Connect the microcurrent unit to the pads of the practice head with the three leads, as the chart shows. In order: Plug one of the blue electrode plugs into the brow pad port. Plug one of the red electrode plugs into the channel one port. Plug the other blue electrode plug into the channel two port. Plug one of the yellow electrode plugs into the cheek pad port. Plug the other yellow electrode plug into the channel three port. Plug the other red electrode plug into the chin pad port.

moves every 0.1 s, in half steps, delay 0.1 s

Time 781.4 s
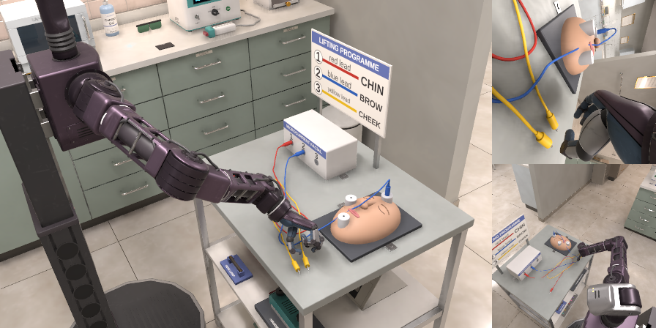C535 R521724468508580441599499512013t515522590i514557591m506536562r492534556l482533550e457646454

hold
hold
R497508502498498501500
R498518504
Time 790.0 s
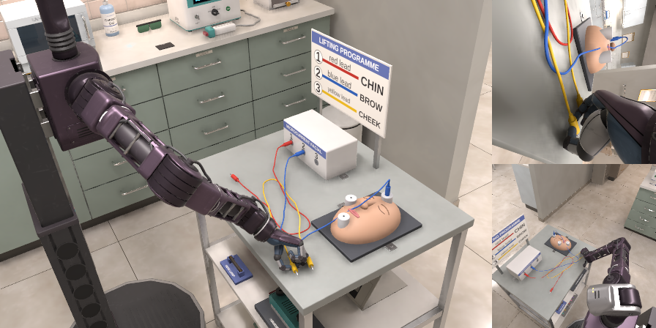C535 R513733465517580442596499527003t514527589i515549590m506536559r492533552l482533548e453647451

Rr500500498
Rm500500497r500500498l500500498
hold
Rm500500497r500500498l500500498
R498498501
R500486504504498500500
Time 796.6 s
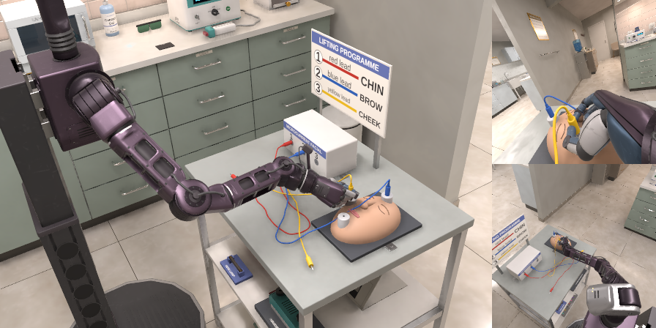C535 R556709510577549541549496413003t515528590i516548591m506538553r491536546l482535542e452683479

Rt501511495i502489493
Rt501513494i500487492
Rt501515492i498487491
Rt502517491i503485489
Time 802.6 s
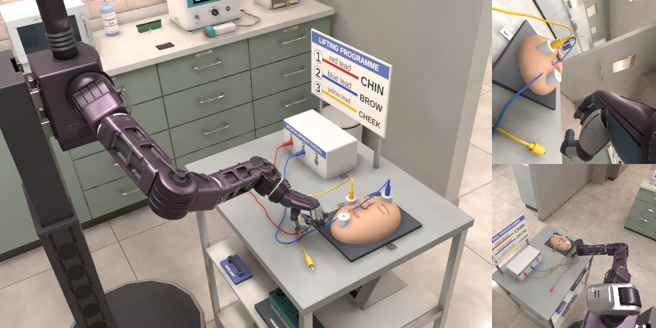C535 R524713475517583447598479500012t515522591i514557591m506536562r492534555l482533550e450656452

R482544479457482525500e507518515
R486542485465486520500e507518515
R489536490475490513500
R492526495485494507500
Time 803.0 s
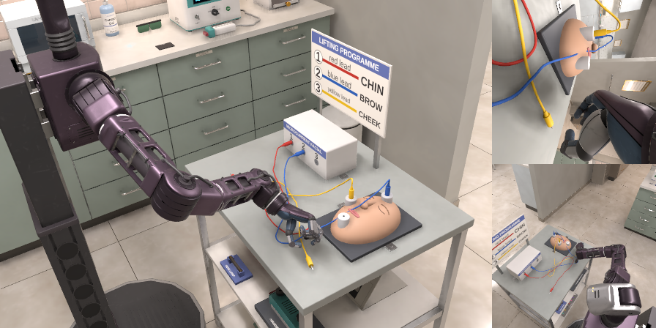C535 R521721471512570429599496513012t515522591i514557591m506536562r492534555l482533550e451659454

hold
R498502501
hold
hold
hold
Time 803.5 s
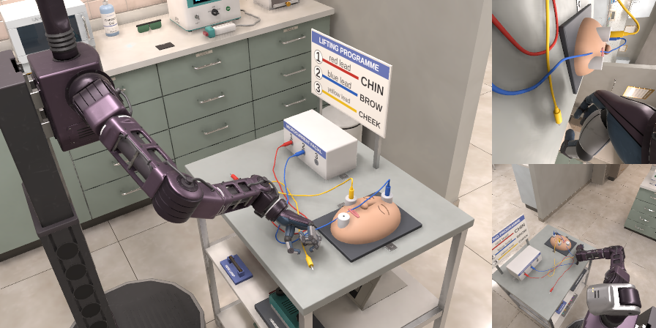C535 R520724470512565425599500516012t515522591i514557591m506536562r492534555l482533550e451661455

R505504504500498500500
R510514505500494500500
R512530504500492500500
R509542504500492500500
R505538504
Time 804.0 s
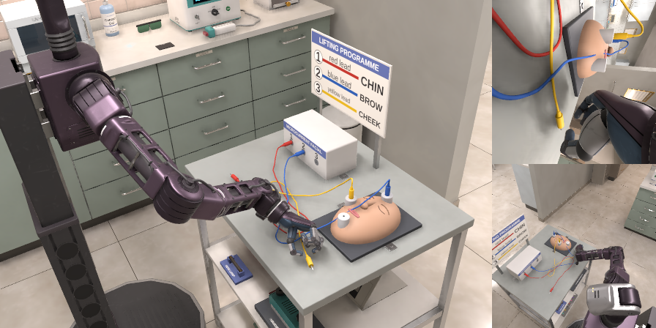C535 R522727470514565426598500519012t515522591i514557591m506536562r492534555l482533550e452663456

R501528502t500504500i501495500
R498514501
Rt500504500i501495500
Ri500495500
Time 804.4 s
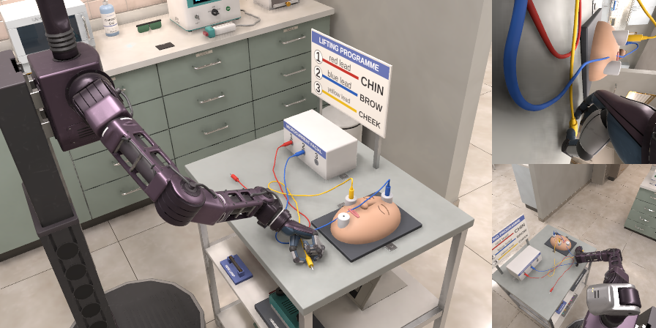C535 R523733470516565426598500521008t514525591i515554592m506536562r492534555l482533550e451667459

Ri500495500
Rt501502500i501495500
Rt501503500i500499500
Rt501505497i501494497
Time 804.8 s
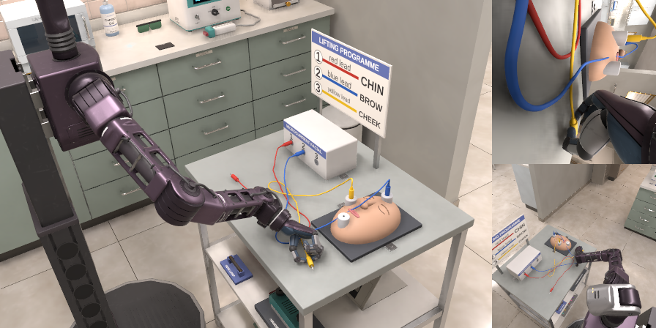C535 R523733471516565426598499521004t514527591i515550592m506536562r492534555l482533550e451667459

Rt502511494i503488493m500500498r500500498l501500498
Rt503516490i504483489m500500497
Rr500500497
Rt503517490i504483489m500500497l501500498
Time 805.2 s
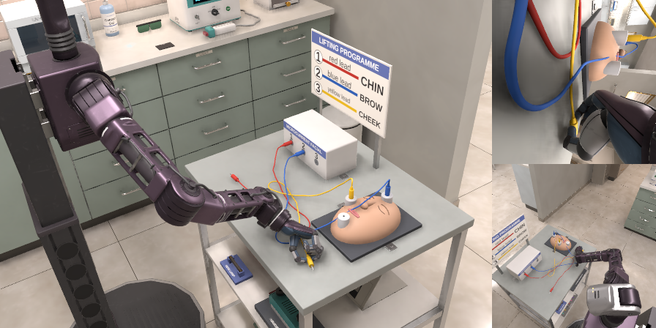C535 R523733470516565426598500521003t514528590i515549591m506537560r492534554l482533548e451667459

Rr500500498
Rm500500497r500500498l500500498
hold
Rm500500497r500500498l500500498
R497498507501498502500
R496486512502496503500i504482489m500500498r500500498l500501498
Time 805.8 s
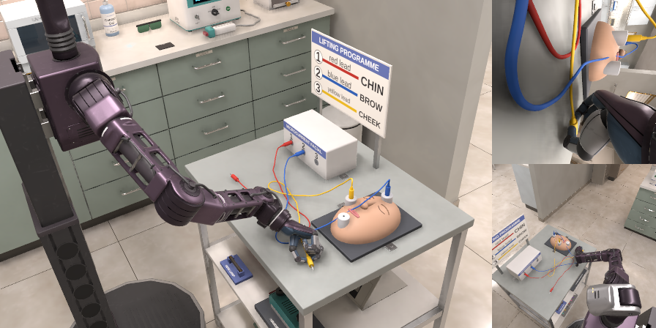C535 R523733470516565426598500521002t514528590i515549591m506537555r492534550l482533545e451667459

R497476525505484508500
R495468541507470515500t501513493i503486492m500501499r500501498
R493468556509458518500t500508496i502491495m500501499l500501499
R493470566510452520500
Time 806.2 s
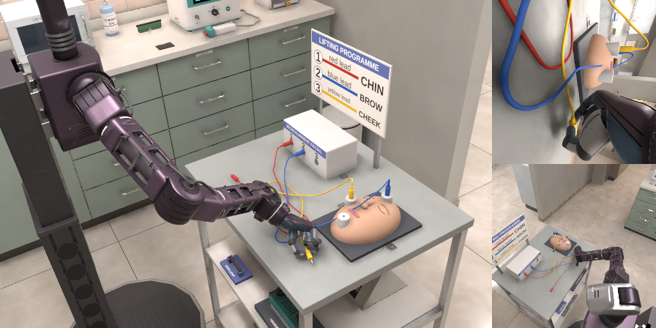C535 R523728477521570431594506535003t515528591i515549592m506537553r492534548l482534543e452661455

R494474573509448518500t500510494i502489493r500501499
R495476577508446516500t501512493i502487492
R494480580509446513500t502514493i502486491r499501500
R495480581509446513500t503515492i501485490r499501500
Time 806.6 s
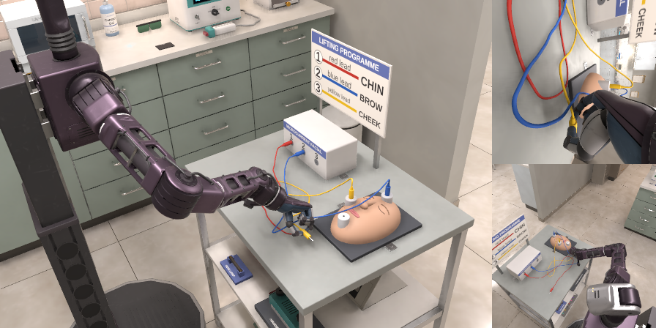C535 R522724492535576446574513566003t514528590i517548592m506538553r492535547l482535543e453656453

R493482583506446510500t503518490i503482488
R496482586507444507500
R495484589505444504500t503519489
R497486588504444502500i504481487
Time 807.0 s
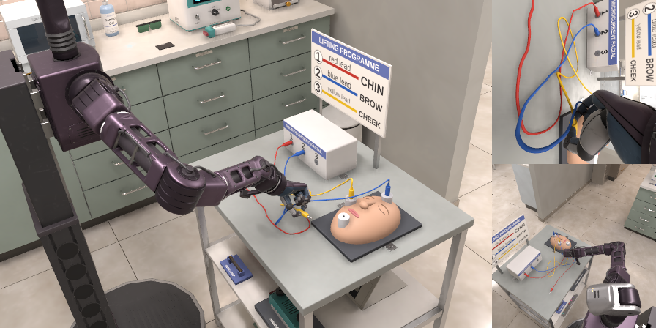C535 R522721507545581462548514587003t514528591i515548592m506538553r491536547l482535543e454654454

R497488588503446501500
R499486591503446498500
R498488594502446496500
R499488595500446493500
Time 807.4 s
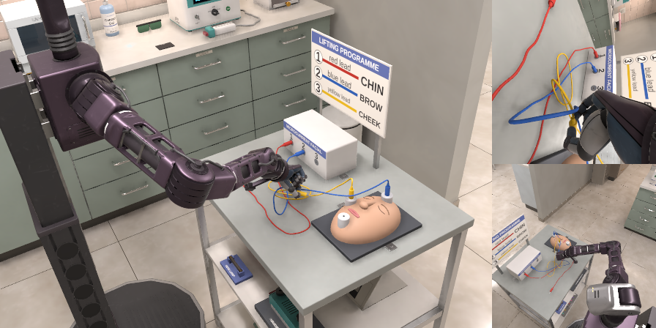C535 R522718527556581486507512599003t514528591i516548593m506538553r491536547l482535543e461655462

R502488596501448490500
R505490597501448487500e537500557
R508490594500450486500e532506561
R514492588499454484500e528512565
